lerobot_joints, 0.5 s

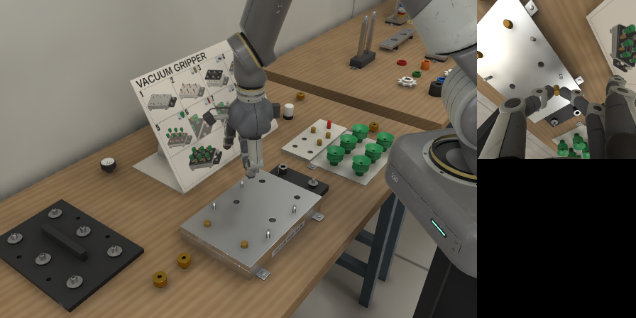R joints 23 33 -30 125 25 35 3, 339 -330 909, 0 0 -100, 0 -100 0, 8, tips 0 -16 175, 30 104 173, 0 15 177, -30 104 173. Torso joints 818. Base. Camera 562 501 1510, -19 -80 -56, -97 23 0
{"j1.pos": 22.8, "j2.pos": 33.2, "j3.pos": -30.5, "j4.pos": 124.8, "j5.pos": 24.6, "j6.pos": 34.7, "j7.pos": 2.5, "grip.pos": 5, "thumb_x.pos": 0.0, "thumb_y.pos": -16.4, "thumb_z.pos": 175.3, "index_x.pos": 30.3, "index_y.pos": 103.6, "index_z.pos": 173.0, "middle_x.pos": 0.0, "middle_y.pos": 15.0, "middle_z.pos": 177.4, "ring_x.pos": -30.3, "ring_y.pos": 103.6, "ring_z.pos": 173.0, "t1.pos": 818.4, "forward.pos": 0.0, "left.pos": 0.0, "turn_left.pos": 0.0}

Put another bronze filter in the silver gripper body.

{"j1.pos": 19.0, "j2.pos": 36.3, "j3.pos": -26.3, "j4.pos": 124.8, "j5.pos": 28.2, "j6.pos": 30.4, "j7.pos": 4.8, "grip.pos": 0, "thumb_x.pos": 0.0, "thumb_y.pos": -4.3, "thumb_z.pos": 170.2, "index_x.pos": 30.3, "index_y.pos": 108.4, "index_z.pos": 169.7, "middle_x.pos": 0.0, "middle_y.pos": -4.3, "middle_z.pos": 169.0, "ring_x.pos": -30.3, "ring_y.pos": 108.4, "ring_z.pos": 169.7, "t1.pos": 818.4, "forward.pos": 0.2, "left.pos": 0.0, "turn_left.pos": 0.0}
